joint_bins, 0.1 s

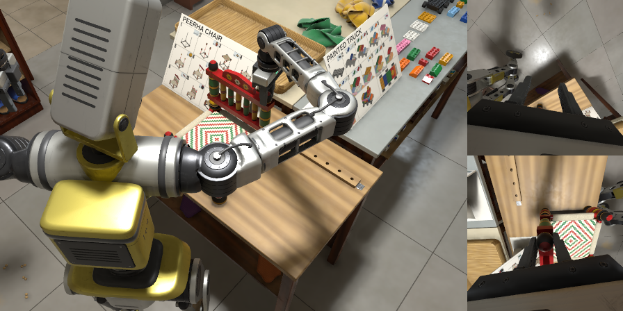R joints 98 60 -95 95 94 -91 152, 462 -325 1029, 0 0 -100, -89 46 0, 31. L joints 130 83 -117 115 -80 99 -55, 349 379 1079, 0 0 -100, 100 6 0, 54. Torso joints 457. Base. Camera -456 -288 1899, 62 4 -78, 7 -100 0

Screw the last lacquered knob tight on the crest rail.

128 128 128 128 128 128 128 102 128 128 128 128 128 128 128 125 128 128 128 128
